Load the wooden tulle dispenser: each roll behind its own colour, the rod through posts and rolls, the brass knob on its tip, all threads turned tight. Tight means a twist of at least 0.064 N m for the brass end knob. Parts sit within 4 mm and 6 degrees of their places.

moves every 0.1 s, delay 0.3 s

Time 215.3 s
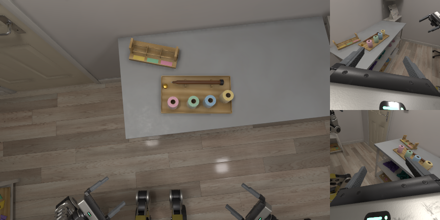C580 R572718197424530558546461580110e611764129 L452701205576529558552526419110e382752173

hold
R500498500 L500498500
R500492500e500492500 L500492500e500492500
R500485500e499484500 L500485500e500485499
R500479500e500479500 L500479500e500479500
R500475500e502475501 L500474500e500474502
R500475500e502475501 L500475500e500475502
R500477500e501478501 L500478500e500478501
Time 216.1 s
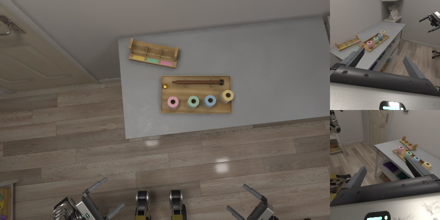C580 R572712197424530558546461580110e611758129 L452695205576529558552527419110e382745173

R500480500e500480500 L500480500e500480500
R500480500e500480500 L500480500e500480500
R500481500e500481500 L500481500e500481499
R500481500e500481500 L500481500e500481499
R500482500e499482500 L500482500e500482499
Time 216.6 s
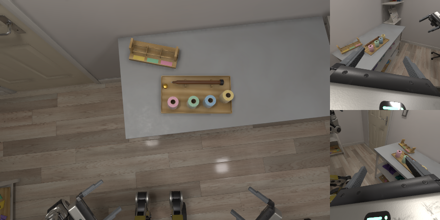C580 R572699197424530558546461580110e612745130 L452682205576529558552526419110e382732173

R500485500e498485499 L500485500e500485498
R500492500e497491498 L500492500e500492497
hold
L500500500
hold
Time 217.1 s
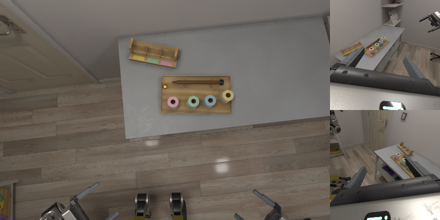C580 R572690197424530558546461580110e611737129 L452674205576529558552527419110e382724173

hold
hold
B504500498
B514500493
B527500485
B539499478
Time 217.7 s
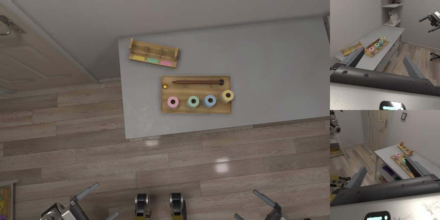C580 R572691197424530558546461580110e611737129 L452674205576529558552526419110e382724173

B549499473
L501500501 B556498470
B560498468
B561498467
B559499468
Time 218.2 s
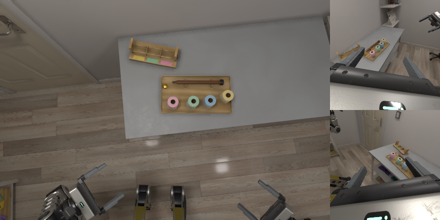C580 R578690210429529564552461576110e612737141 L459674227580529552546527415110e388724205

R500500499 B553499471
B545499475
B534499481
B522499487
R499499499 B510500494
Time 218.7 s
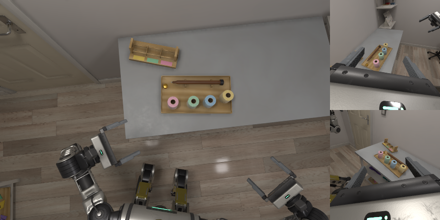C580 R590691231437530572561461569110e615737158 L474674262586530542535526410110e400724247

B509500490
B521499475
B537498457
B547498447
R501500501 B549498445
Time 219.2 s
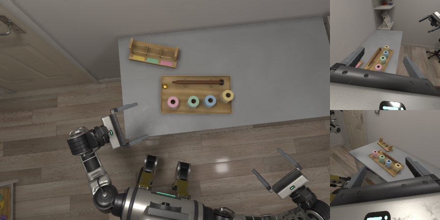C580 R596690236442529576565461565110e617737161 L482674274588529536529527408110e407724262

B542499452
R500500499 B529499466
B513500485
R499499499
hold
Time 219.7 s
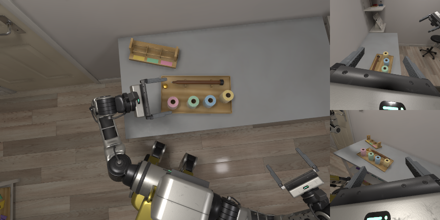C580 R612691239456530585576461553110e619737161 L507674297593530520513526404110e431724298

L499500500
hold
hold
L508501501497497502463
L519504503493494504500
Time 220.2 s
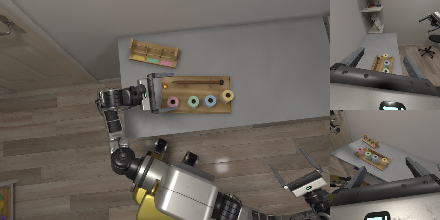C580 R613690239457530585576461552110e619737161 L508674298594529519512526404110e431724299

L534512505490492507500
L545521507488490508500
L550529507489490508500
L549535507490490508500e539500507
L547539507491491508500
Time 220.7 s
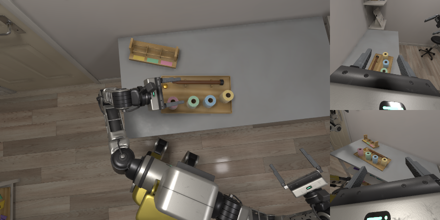C580 R613690239457530585576461552110e619737161 L519678300589539524519516403073e439717303

L545543506493492507500
L542546506494492506500
L540547507494493506500
L538549507495493506500
L536551507496493505500
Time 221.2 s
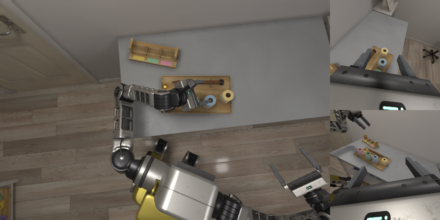C580 R613690239457530585576461552110e619737161 L545699304577556531535504406073e458720305

L535551507497494505500
L533553507497495505500
L531553507497495504500
L529550508497495503500
L523542507498496503500
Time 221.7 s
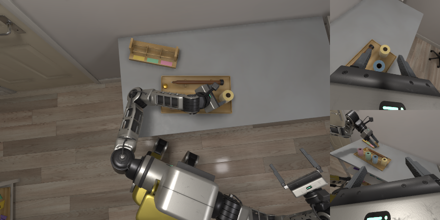C580 R613690239457530585576461552110e619737161 L566726308566567535546501411073e471729301

L516532506499497502500
L510520504
L505511502499500500500
L502505501
hold
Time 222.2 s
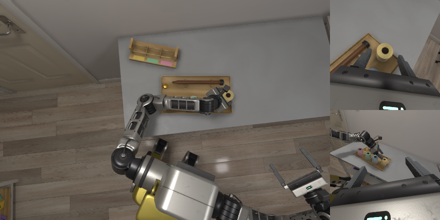C580 R613690239457530585576461552110e619737161 L578748312559572537553500415073e478735296

L500500500
hold
L501501501
L504507502
L508513503
L510517505
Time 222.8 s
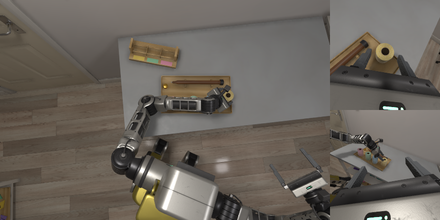C580 R613690239457530585576461552110e619737161 L579750312559572536552500415073e479735296

L509517505
L506512504
L504507502
hold
L500501500
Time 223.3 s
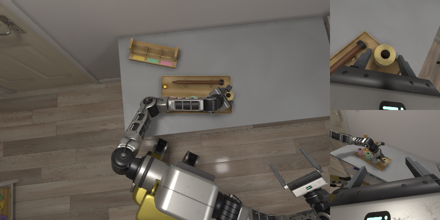C580 R613690239457530585576461552110e619737161 L583758315559572536552500415073e481737294

L500500500500499500482
hold
hold
hold
L499500500500500500495
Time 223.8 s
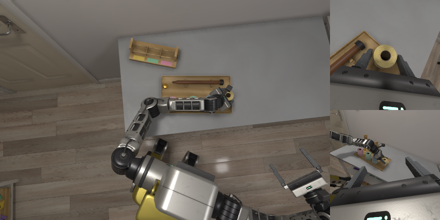C580 R613690239457530585576461552110e619737161 L584759315559572537553500415059e482738294

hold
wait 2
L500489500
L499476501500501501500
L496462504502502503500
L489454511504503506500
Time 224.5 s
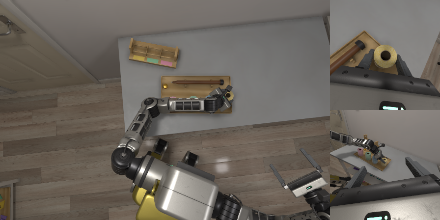C580 R613690239457530585576461552110e619737161 L584759315559572537553500415059e482737294

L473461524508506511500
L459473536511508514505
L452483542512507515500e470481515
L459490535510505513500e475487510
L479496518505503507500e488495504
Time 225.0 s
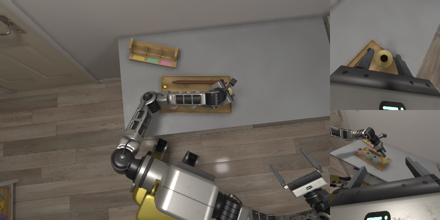C580 R613690239457529585576461552110e619737161 L575739323552575540546514412054e478723302

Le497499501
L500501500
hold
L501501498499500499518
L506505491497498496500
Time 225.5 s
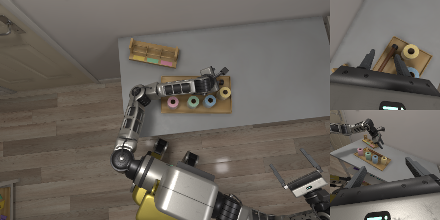C580 R613690239457530585576461552110e619737161 L561735334544578545536530412055e471720304

L511510481494496492500
L519518469491494488500
L525524462489493485500
L524526468490493487500
L519523480493495491500
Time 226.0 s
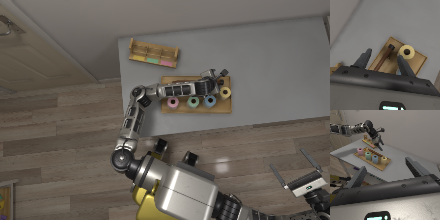C580 R613690239457530585576461552110e619737161 L565738328549577542543521412073e472726302

L512516490496498494500
L506509497498499497500
L502504500
hold
hold
